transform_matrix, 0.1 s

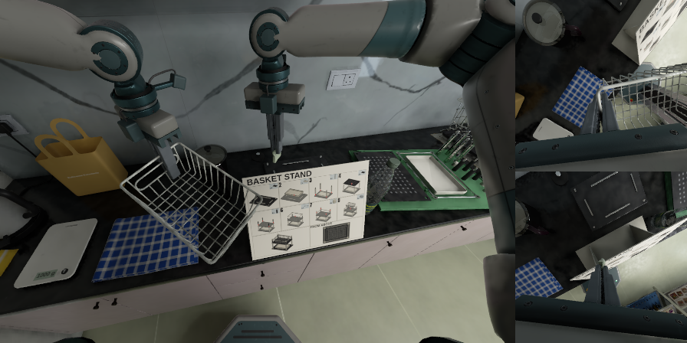R 542 -56 1203, -5 -10 -99, -42 -90 12, 3. L 459 210 1195, 0 0 -100, -58 -82 0, 5. Base. Head 0 46. Camera 137 -4 1530, 69 0 -72, 0 -100 0
right matrix: 0.906 -0.421 -0.052 0.542 -0.424 -0.899 -0.105 -0.056 -0.003 0.117 -0.993 1.203; gripper: 0.003
left matrix: 0.818 -0.575 0.002 0.459 -0.575 -0.818 0.000 0.210 0.002 -0.001 -1.000 1.195; gripper: 0.005
base: 0.000 0.000 0.000
head: -0.001 0.801

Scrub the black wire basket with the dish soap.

right matrix: 0.906 -0.421 -0.052 0.542 -0.424 -0.899 -0.108 -0.055 -0.001 0.119 -0.993 1.203; gripper: 0.000
left matrix: 0.818 -0.575 -0.003 0.459 -0.575 -0.818 -0.007 0.211 0.002 0.007 -1.000 1.196; gripper: 0.000
base: 0.005 -0.035 -0.013
head: -0.003 0.801
